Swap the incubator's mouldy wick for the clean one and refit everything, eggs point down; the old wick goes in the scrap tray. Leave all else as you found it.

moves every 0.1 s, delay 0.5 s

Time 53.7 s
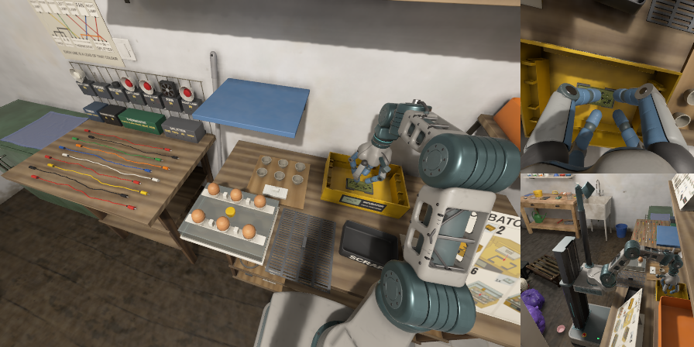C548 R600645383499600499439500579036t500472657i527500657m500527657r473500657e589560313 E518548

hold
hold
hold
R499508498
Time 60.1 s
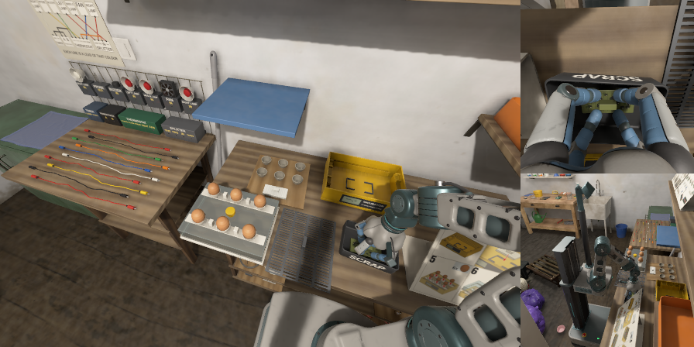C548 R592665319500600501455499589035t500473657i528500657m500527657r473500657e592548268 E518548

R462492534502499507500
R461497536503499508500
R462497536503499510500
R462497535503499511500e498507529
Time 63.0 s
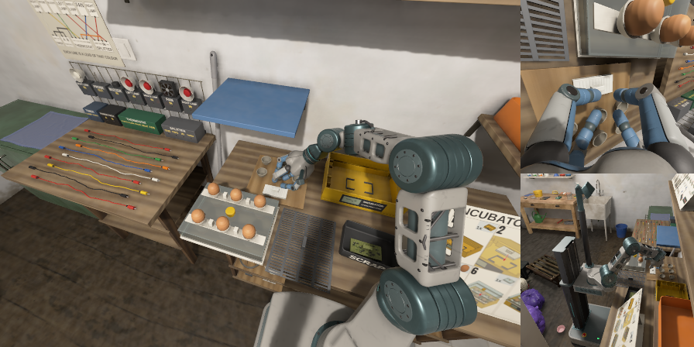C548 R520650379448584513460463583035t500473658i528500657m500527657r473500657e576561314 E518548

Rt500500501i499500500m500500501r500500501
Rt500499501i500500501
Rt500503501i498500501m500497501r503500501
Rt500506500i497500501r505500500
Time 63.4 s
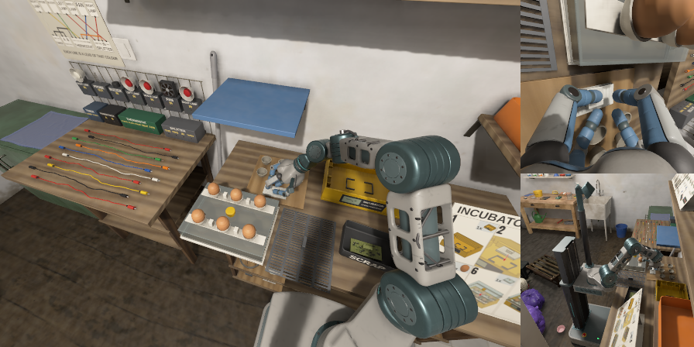C548 R513660379448584514460462584029t500476657i525500657m500524657r476500657e572565317 E518548

Ri496500501m500495500r506500500
Rt500501500i495500500m500495500r501500500
Rt500500499i495500500m500495500
Ri494500500m500495500
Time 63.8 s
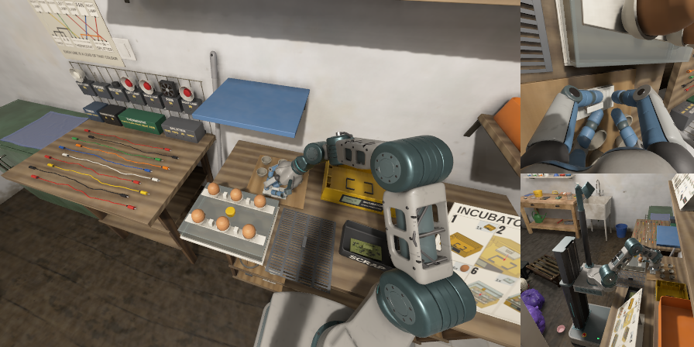C548 R512661380448584514460462583027t500477658i523500657m500523658r477500658e571566319 E518548

Ri495500500m500495500
Ri494500500m500495500
Ri494500500m500495500
Ri494500500m500494500
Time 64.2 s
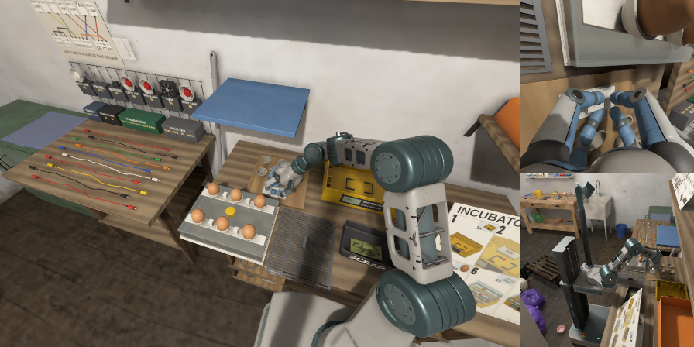C548 R512661380448584514461462583018t500480658i519500658m500517658r480500658e571566319 E518548

Ri494500499m500494499
Rt500504498i494500496m500494496r507500497
Rt500508496i488500492m500489492r513500494
Rt500511495i484500489m500484489r517500491
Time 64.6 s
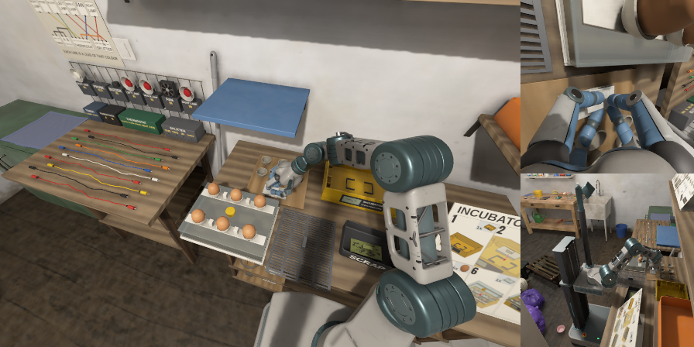C548 R512661380448584514461462583013t500480658i513500658m500512658r479500658e571566319 E518548

R500499500m500485491r515500493
R500496500t500509496i485500491
R501490500t500508496
R511481501500500499500
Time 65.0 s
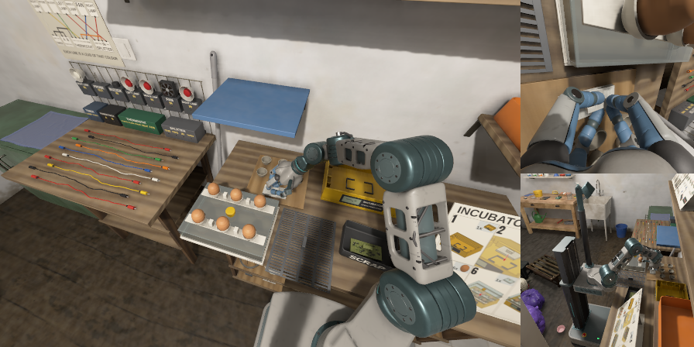C548 R512661380448584514461462583010t500481657i511500658m500510658r481500658e571566319 E518548

R523473502
R536470502501500498500
R544471503502500497500
R547472503502501497500
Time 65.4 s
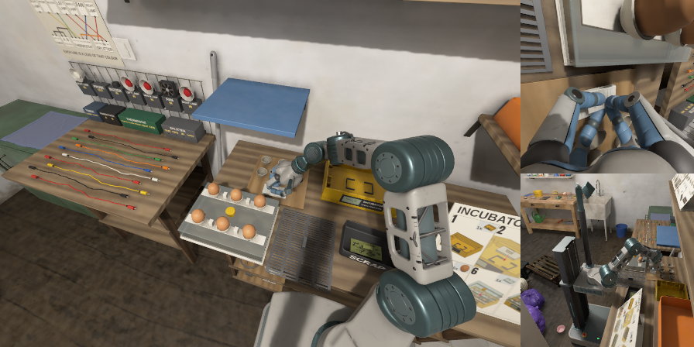C548 R513660380448584514460462583008t500482656i510500657m500509657r482500657e571566318 E518548

R548475503501501498500
R550479503501500498500
R552483504502500497500
R553489504502501497500
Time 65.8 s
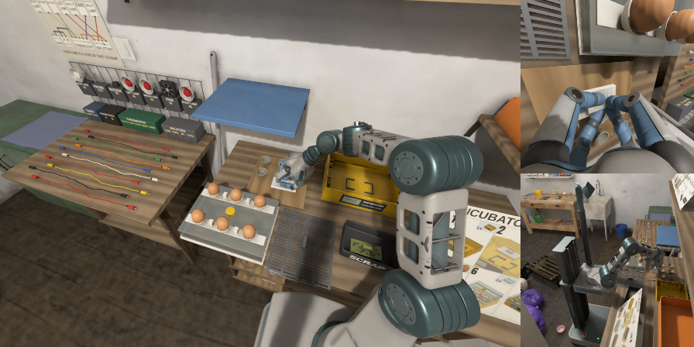C548 R524649381450585515460462583008t500482656i510500657m500509657r482500657e576561314 E518548

R554494504502501497500
R555497504501500497500
R554497504501500497500
R554498504502501497500e523509499
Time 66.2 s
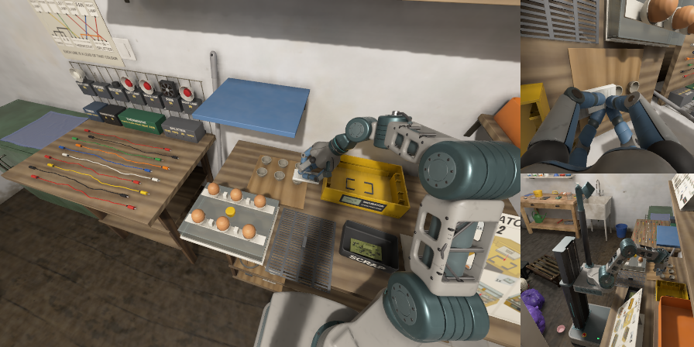C548 R545639382453586518459461582008t500482656i510500657m500509657r482500657e585558308 E518548

R553502504502501497500
R551513503502501497500
R545525504
R538535503501501498500
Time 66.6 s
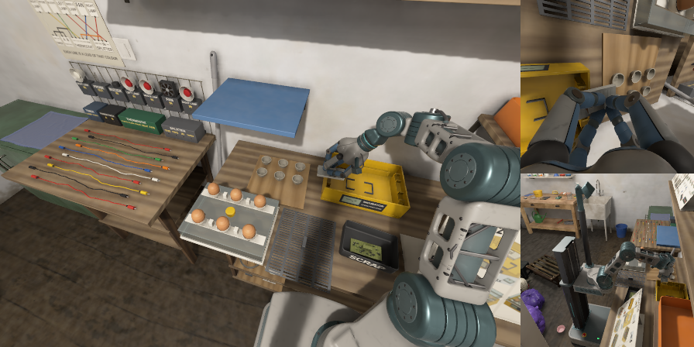C548 R568636385457588521458460582008t500482656i510500657m500509657r482500657e594559306 E518548

R533538502502501498500
R524532502
R517522501501500498500
R509512501
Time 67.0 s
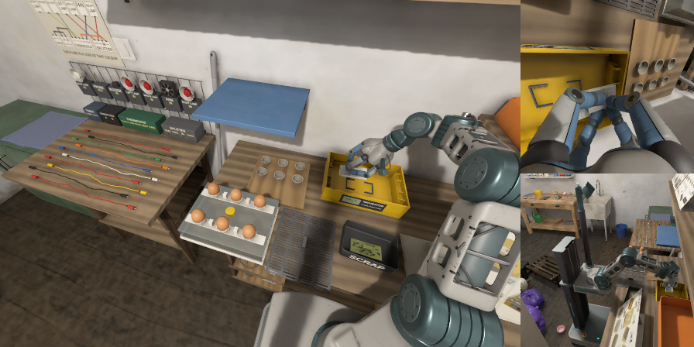C548 R590640386460589524457460581008t500482656i510500657m500509657r482500657e603563306 E518548

hold
hold
hold
hold
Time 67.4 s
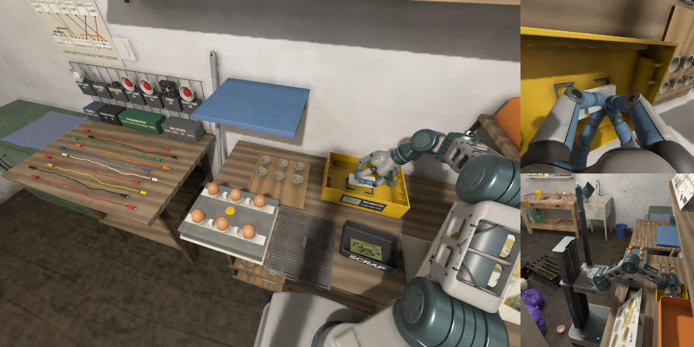C548 R602654388462589525457459580008t500482656i510500657m500509657r482500657e610570309 E518548

hold
hold
R499500500502503500500
R499502500503505499500
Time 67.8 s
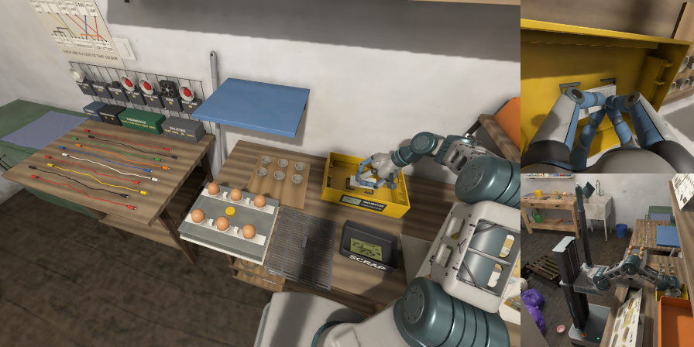C548 R604656388463589525457459580008t500482656i510500657m500509657r482500657e611571310 E518548

R498505499
R497508501
R496507502501500501500
R496503501501500502500
R498501497502500505500
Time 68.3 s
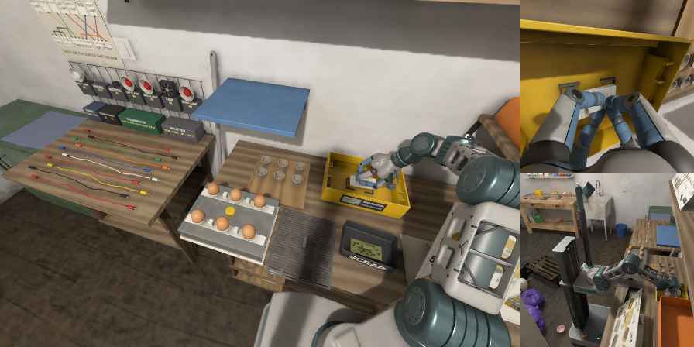C548 R604656388464589528459458581008t500482656i510500657m500509657r482500657e611570309 E518548

R501502495502499507500
R503504497496499507500
R503504503490500506500
R502505505489500504500
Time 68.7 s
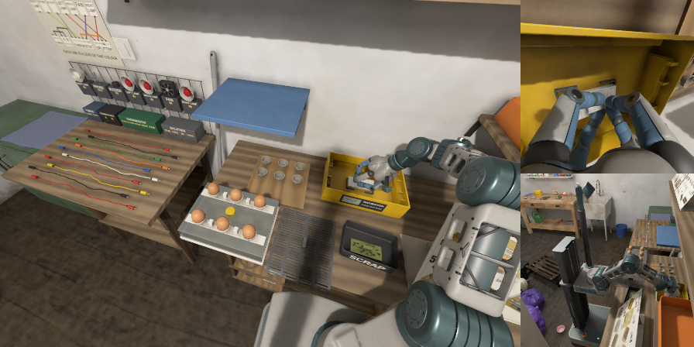C548 R602659388464588530460456581008t500482656i510500657m500509657r482500657e610570308 E518548

R502504504492500503500
hold
hold
R500500500
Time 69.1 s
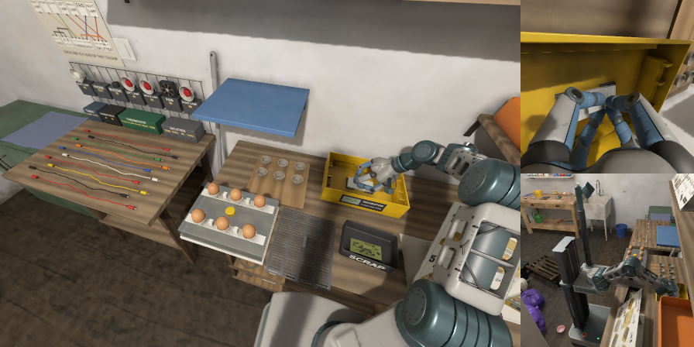C548 R603659388456586527464455582008t500482656i510500657m500509657r482500657e614573310 E518548

Rr515499493
Rt500506498i489500494m500489494r511499495
Rt500502499i496500498m500496498r504500498
Rt500499500i501500500m500501500r499500500
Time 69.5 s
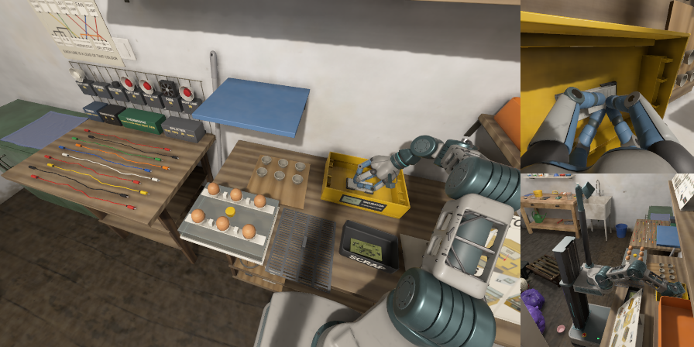C548 R603661388454586519465462586008t500482656i510500657m500509657r482500657e616579317 E518548

R500499500t500497500i503500500m500503500r497500500
Rt500495500i504500500m500505500r495500500
Rt500489500i515500500m500515500r490500500
Rt500489500m500515500r491500500
Rt500494501r496500500
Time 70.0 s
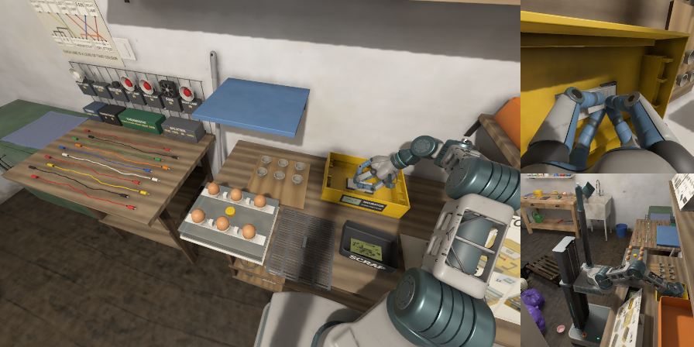C548 R603661389454586519465462586009t500481657i510500657m500509657r482500657e616579317 E518548

hold
Rt500500501
Rt500500499i496500498m500496498r505500498
Rt500500501i501500500m500501500r501500500
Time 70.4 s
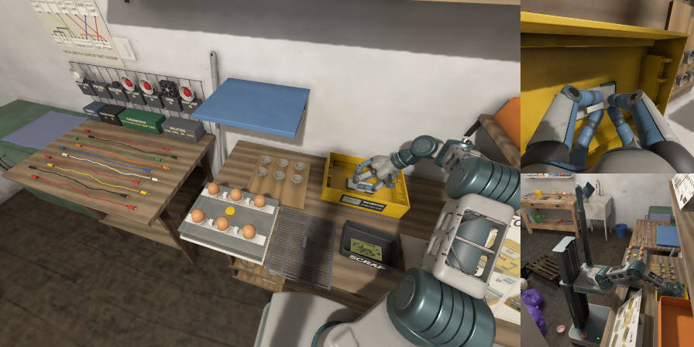C548 R603661389454586519465462586021t500476657i516500658m500516657r476500658e616579317 E518548

Rt500500501i501500500m500501500
Rt500500502m500502501
hold
Rr499500500
Rt500498501
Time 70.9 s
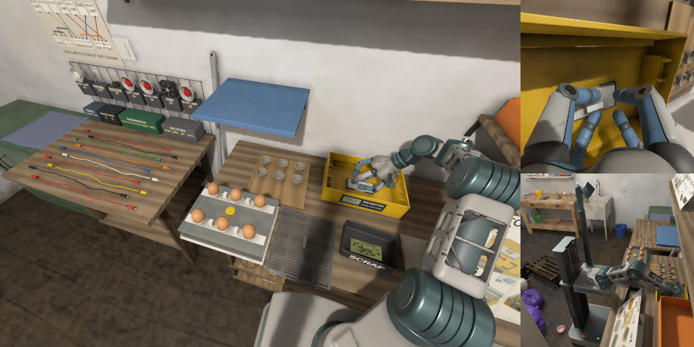C548 R603660389454586519465462586034t500472656i525500657m500526657r474500657e616579317 E518548

R499499500
R499490500
R498479499500499500500t500498501
R493471494500495498500t500500499
R487470487501491497500
R480472481502487496500
R477476477502484495500e487482482
R474483476502482494500
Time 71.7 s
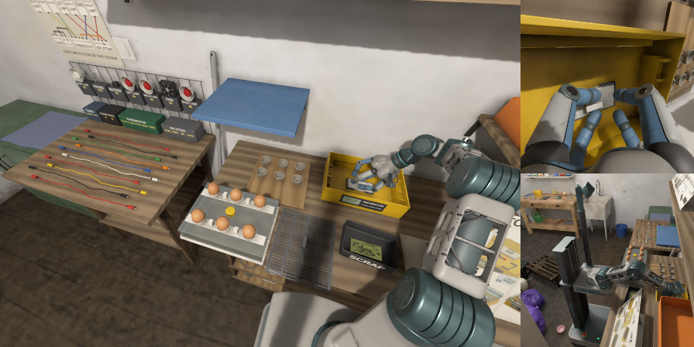C548 R603659388454586519465462586036t500472658i527500657m500528657r472500657e615578317 E518548

R473490475502482494500
R474495475502482494500
R475499475502482494500
R475501476502482494500
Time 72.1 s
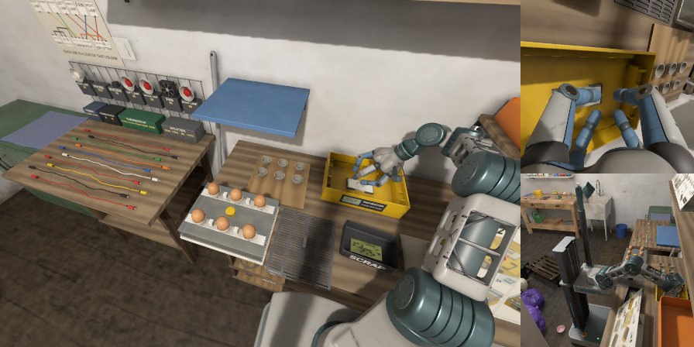C548 R598647384455588516454462580036t500472657i527500657m500528657r472500657e611571313 E518548

R474501476502482494500
R475501477502483494500
R476502477502483494500
R473504475502482494500
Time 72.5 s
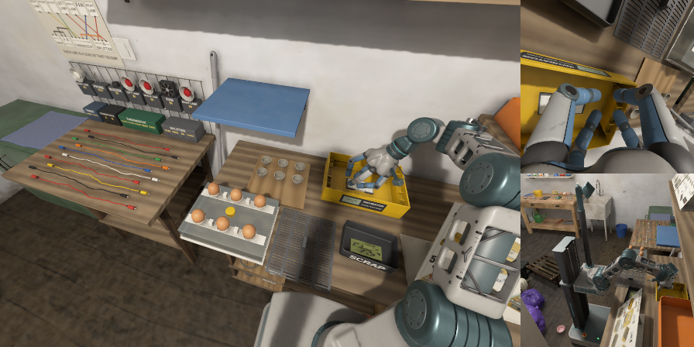C548 R588642373460591508432465564036t500472657i527500657m500528657r472500657e605564304 E518548

R470506472502482494500
R471506472502483494500
R474506475502483494500
R476506477503483494500
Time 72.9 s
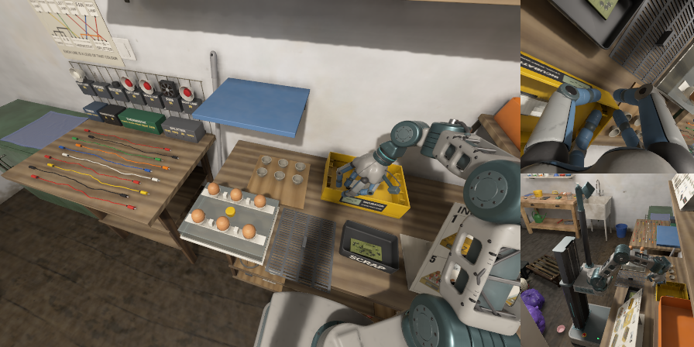C548 R577642362467594502415470543036t500472657i527500657m500528657r472500657e598559296 E518548

R475507477503483494500
R475506476502483493500
R474507475502482493500
R473507475502482494500e487498486
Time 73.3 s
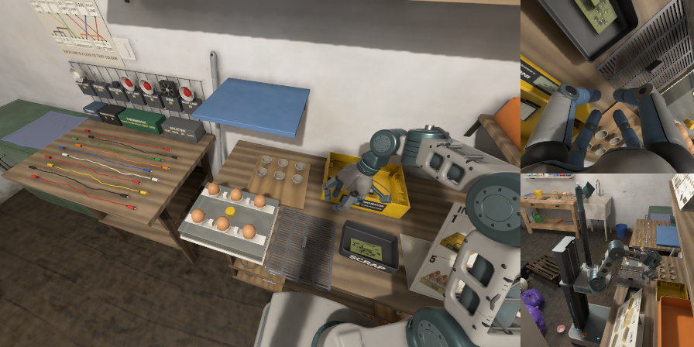C548 R566645351476597498405476518036t500472657i527500657m500528657r472500657e591556287 E518548

R473507475502482494500
R475507475502483494500
R476507477502484494500
R480505481502487496500
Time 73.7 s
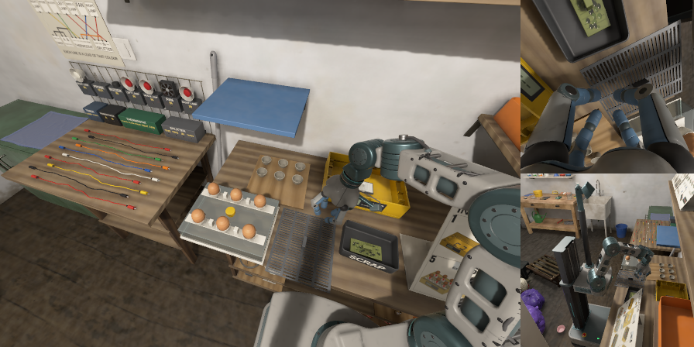C548 R556648341485599497401485493036t500472657i527500657m500528657r472500657e586553281 E518548

R486503486502491497500
R493502493501495498500
R497501498
hold
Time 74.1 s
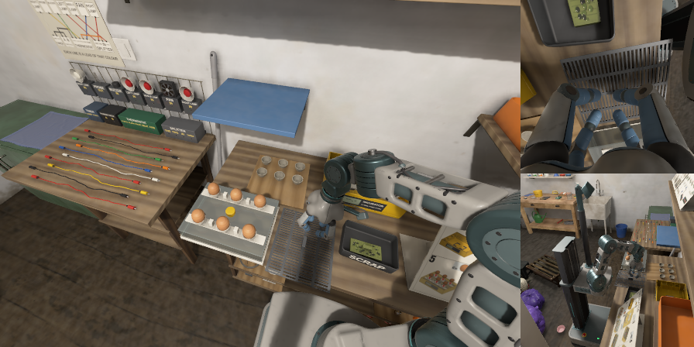C548 R546651330495600498406494467036t500472657i527500657m500528657r472500657e580552276 E518548

hold
hold
R500514500
R500527499t500504500i496500500m500496500r504500500
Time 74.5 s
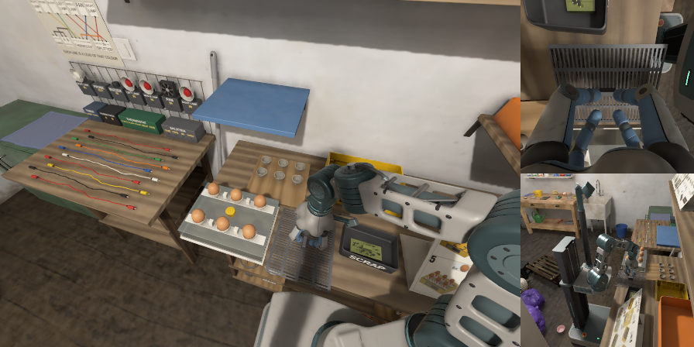C548 R539653324500600500412500453036t500472657i527500657m500528657r472500657e578551274 E518548

R500533499t500503499i494500498m500494498r506500498
R500529500t500503500i497500500m500497500r504500500
R501518499t500504498i493500497m500493497r507500497
Rt500501501i501500501m500500501r500500501
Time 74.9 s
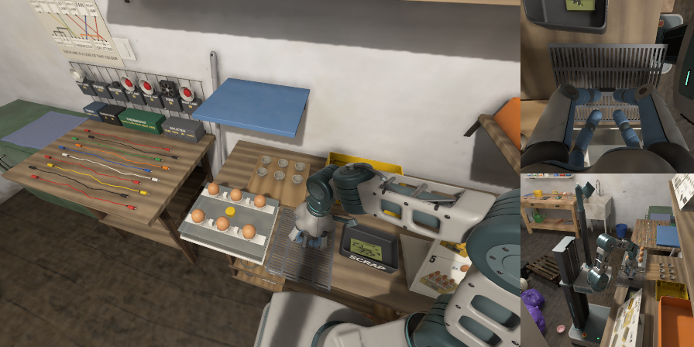C548 R539653324500600500412500453036t500472657i527500657m500528657r472500657e577551274 E518548

Rt500504499i493500498m500493498r506500498
R500500500t500506497i489500495m500489495r511500495
Rt500510494i483500491m500483491r517500491
R500498500t500510495i482500490m500482490r517500491
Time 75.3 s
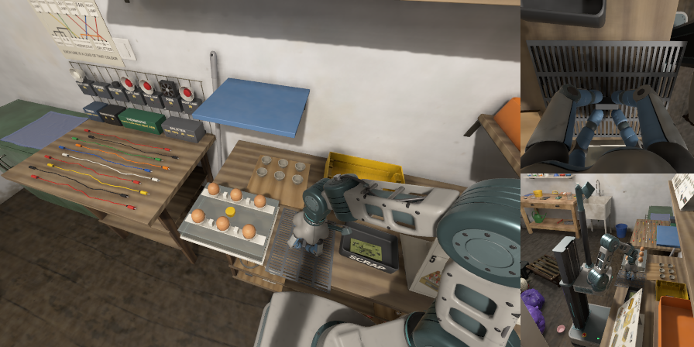C548 R539666323500600500412500453029t500476657i523500657m500523657r477500657e573554280 E518548

R500489500m500484491
R500478500
R500465501r515500492
R502456502500501500500t500508496
